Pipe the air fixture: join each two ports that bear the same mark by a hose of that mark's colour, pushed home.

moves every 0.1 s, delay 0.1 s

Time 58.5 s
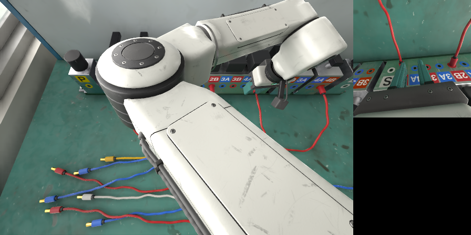C567 R557609320499598522401502485030e482539274 E500567

R451505477496483497500
R450505477497483498500e467501459
R450505478497483499500
R450505478496483499500
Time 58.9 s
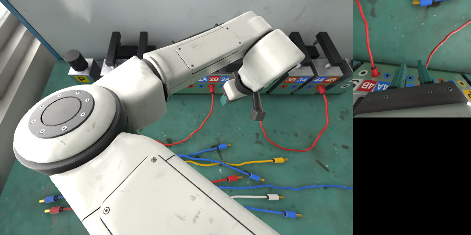C567 R535611310498599517408504461030e468540257 E500567

R450505478496484499500
R450505478497484499500e478498455
R450504477497483499500e481496455
R450504478497483500500e484496456
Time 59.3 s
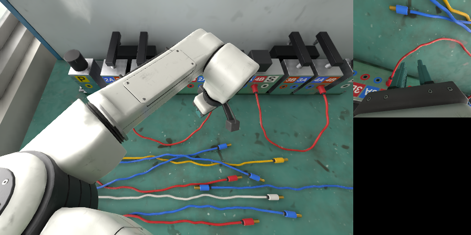C567 R514613301496599511420504440030e459540237 E500567

R450505478497483500500e487496457
R450505478497483500500
R449504478497483500500
R450504478497483500500
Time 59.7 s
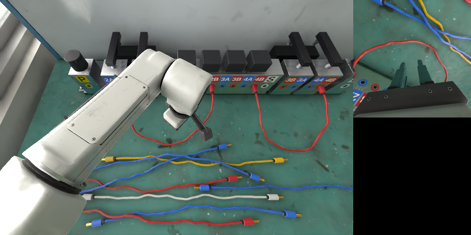C567 R493616292495600506437501422030e454540219 E500567

R450505478498483501500e496496464
R450505477498484501500
R450504477497484501500
R450505478497483501500
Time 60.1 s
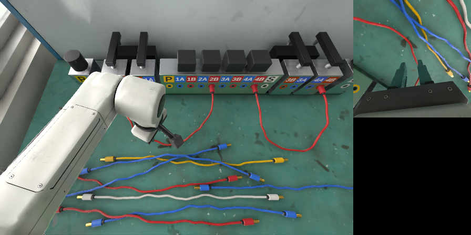C567 R472618282493600501458498409030e453539205 E500567

R450505478498483502500e501497478
R450504478498483502500e501496480
R450504478498483502500e501497484
R450505478498483502500
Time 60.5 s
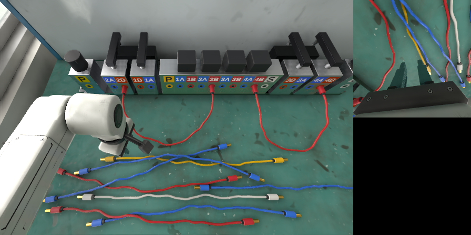C567 R451620273491600496482494402030e454538196 E500567

R450504478498484503500
R450504478498484503500
R451505478498483503500e501500495
R453505479498484503500e500499500
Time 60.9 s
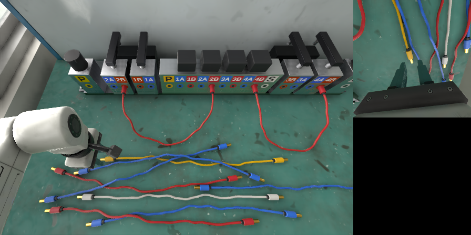C567 R430622263490599490507491401030e454539193 E500567

R462506483499488503500
R474509488499492502500
R487506493500495501500
R496502498
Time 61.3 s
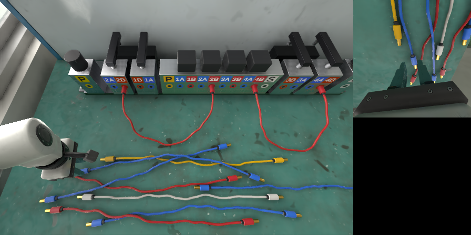C567 R418625258489599488520490403030e455540193 E500567

hold
hold
R502509499500501500494
R502519496
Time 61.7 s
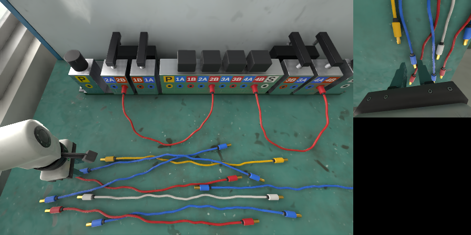C567 R418626258489599488520490403030e455541193 E500567

R502521496
R501517498
R501510499
hold
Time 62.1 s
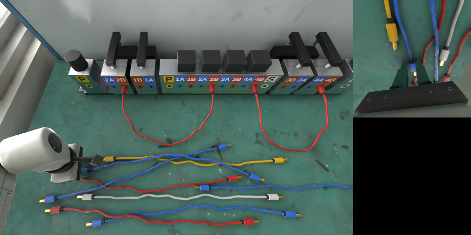C567 R418634257489599488520490402024e456546193 E500567

hold
R500499500500500500476
hold
hold
hold
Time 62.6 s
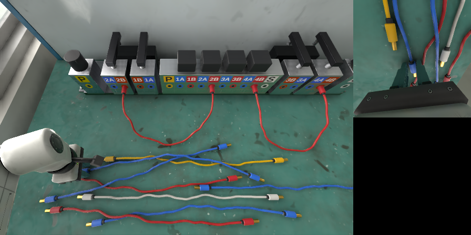C567 R418633257489599488520490402018e456546193 E500567

hold
hold
R500498501
R501487503500501500500e497491502
R502475507500504499500e496483501
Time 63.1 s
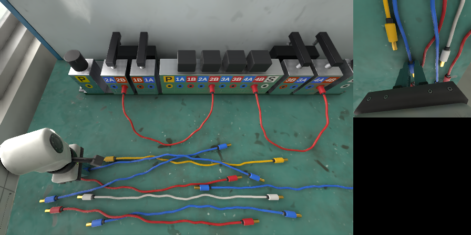C567 R418632257489599488519490402016e455544193 E500567

R503475514500511498500
R506483520501516497500
R507490522501519497500
R508493522501519497500
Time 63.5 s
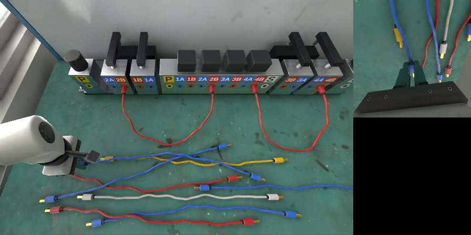C567 R420624263490599490503491400016e454540196 E500567

R508494522501519497500
R508495522501520497500
R508494522501520498500e498495514
R508494523502519498500
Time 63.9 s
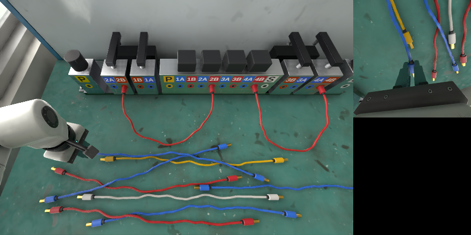C567 R423622273492600494474492404016e453539202 E500567

R507494523502519498500
R507494522502520498500
R507494522502520499500
R508494522502519499500
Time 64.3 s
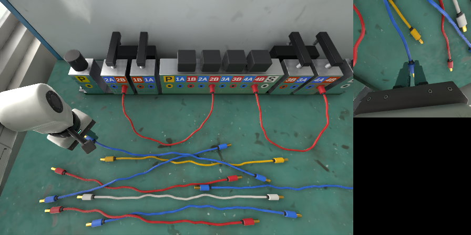C567 R426619282494600499447496415016e453539207 E500567

R508494522502519499500
R508494522502520499500
R508494522502520499500e500497515
R508494522502519500500
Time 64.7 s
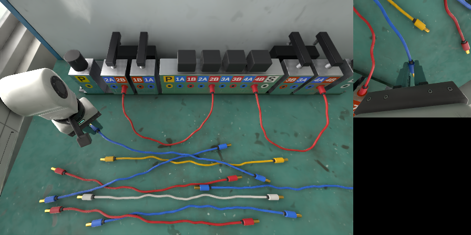C567 R430617292495600503425499434016e453539213 E500567

R507494522502519500500
R507493522502520500500
R507494522502520500500
R508494522503519500500
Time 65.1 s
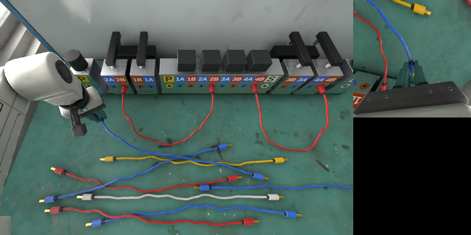C567 R432614301497600507409500458016e454539219 E500567

R508494522503519501500
R507494522503519501500e502497515
R508498525503519501500
R507502526502518501500
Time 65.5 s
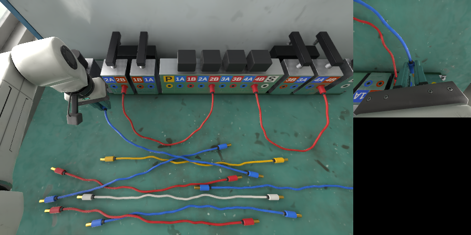C567 R436612311499599512401501484016e455539226 E500567

R505510523502513501500
R503515519501506501500
R501511511501502501500
R501504504
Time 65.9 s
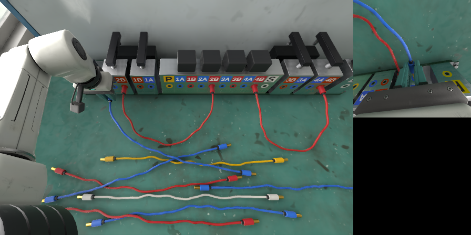C567 R438617320500599514400500500016e458542233 E500567

R499500499500500500500
hold
hold
hold
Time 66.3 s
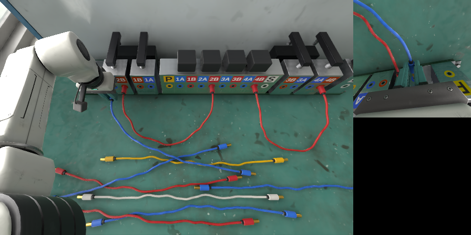C567 R437617320500599514400500501016e458543233 E500567

R499499501
R498498502
R499498504
R500499505
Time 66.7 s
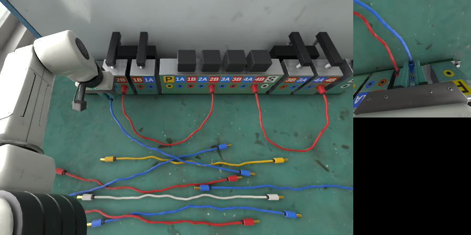C567 R437617321500599514400500500016e458542234 E500567

R500500507
R500500508
R501499509
R500499510501500500500
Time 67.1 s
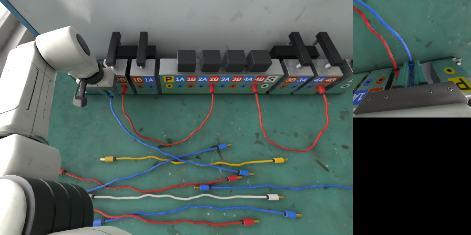C567 R437617323500599513400500501016e459543238 E500567

R500498513503500500500
R500497516505500500500
R500497515505500501500
R500496518507500501500
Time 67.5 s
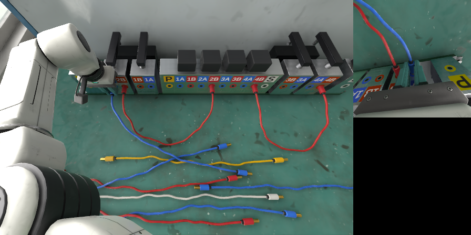C567 R437617326501599514400501501016e460543241 E500567

R500496518
hold
hold
hold
R500497507503499501500e499496500
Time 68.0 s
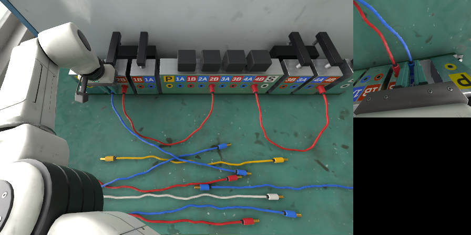C567 R437617327501599514400501501016e461544241 E500567

R500498501500499501511
R500498500
R500499500501500500500
hold
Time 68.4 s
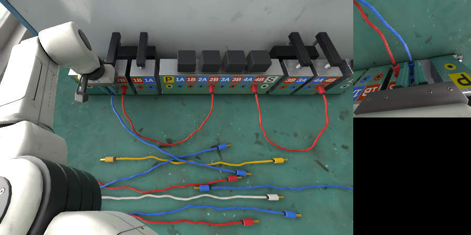C567 R437617326500599513400500500016e461543241 E500567

hold
R500499500
R500497499500500500504
R502487496
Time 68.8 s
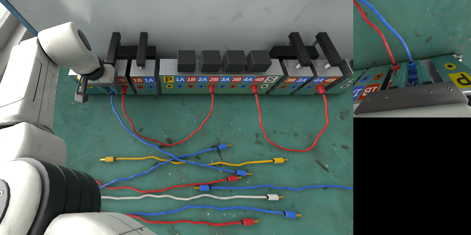C567 R437617327500599514400500501030e461542241 E500567

R505477492500502501500
R519479484500508501500
R534489477499514502500e489491469
R544499473498517502500e491493470
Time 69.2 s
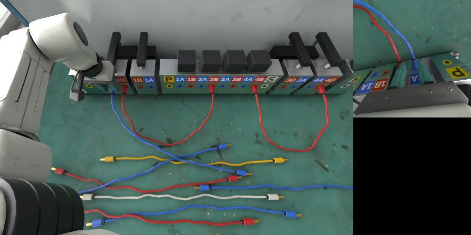C567 R442610322500599514400499508031e457538232 E500567

R547504472498518502500e493495475
R548506472498519502500e495498479
R547507472498519502500e496499481
R547506472498519501500e497498484
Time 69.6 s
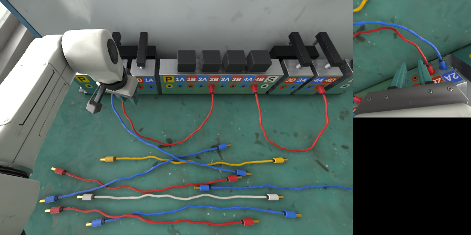C567 R462611310499599512406495534031e454536222 E500567

R547506472498519501500e498498488
R548506473498519501500e499499492
R548507473498519501500e499499495
R547506472498519501500
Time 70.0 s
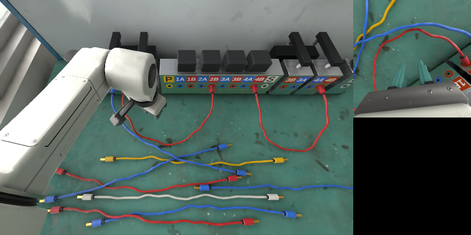C567 R482614299500600509419494558031e453536218 E500567

R547505472498519501500
R547505473498519501500
R547506473498519501500
R547506473498518501500e503503515
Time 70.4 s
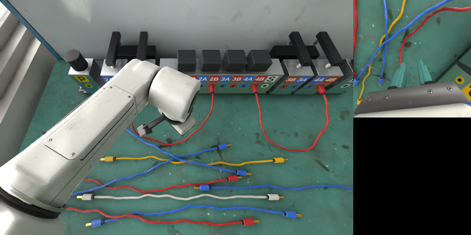C567 R501616287500600507438495578031e454536219 E500567

R547506473498518501500e503501520
R547506473498519501500e505505524
R547506473498519501500
R547505473498519501500
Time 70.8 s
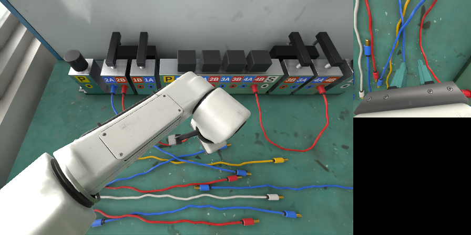C567 R521619276500600505462496592031e456539229 E500567

R547505473498518500500
R547506472498518500500
R547506472498519500500
R546506473498519500500
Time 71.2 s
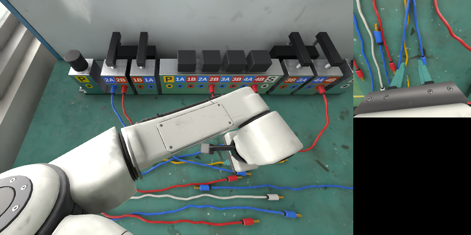C567 R541621264500600502488498599031e464547246 E500567

R544506475499517500500
R535508479499514500500
R525509485499510500500
R513506492499505500500
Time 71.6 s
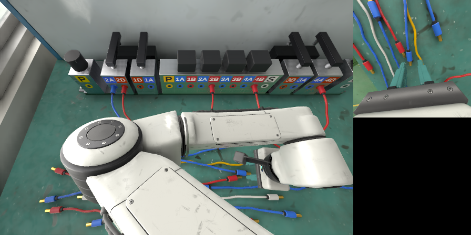C567 R558625254500600500513500599031e476556260 E500567

hold
hold
hold
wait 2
R499500501
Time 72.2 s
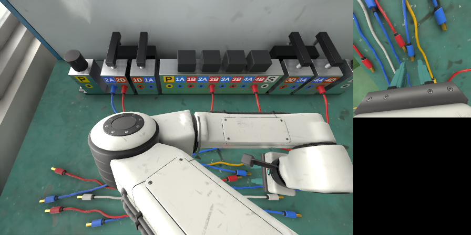C567 R559626253500600500514500599031e477557261 E500567

hold
hold
hold
R499510500500500500494
R499519500
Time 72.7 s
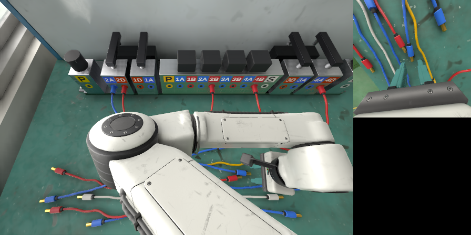C567 R559626254500600500514500599031e477558260 E500567

R499521500
R500518500
R500511500
hold
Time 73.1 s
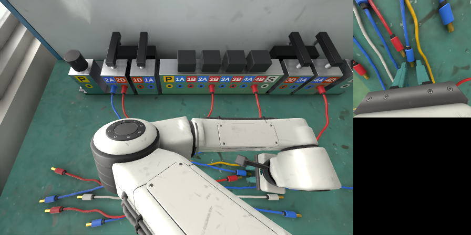C567 R559634254500600500514500599025e477561259 E500567

hold
R500499500500500500483
hold
hold
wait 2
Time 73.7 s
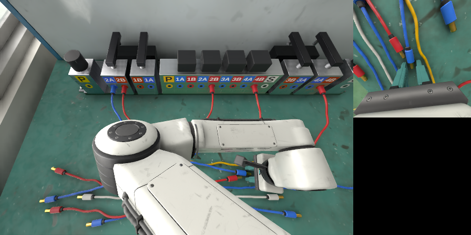C567 R559635254500600500514500599023e477560259 E500567

hold
hold
hold
R500499501
R500496503
